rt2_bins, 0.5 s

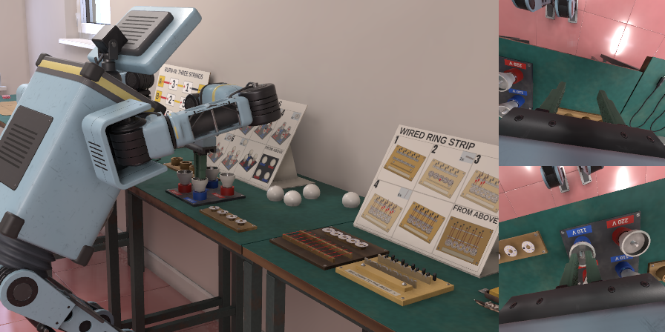R 405 -38 85, -1 0 -100, 7 100 0, 14. L 372 259 133, 0 0 -100, 7 100 0, 60. Base. Camera -689 -1739 603, 58 78 -24, 80 -60 1

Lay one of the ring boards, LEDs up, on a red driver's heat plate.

0 114 58 135 128 128 128 168 128 128 128 128 128 128 116 128 128 128
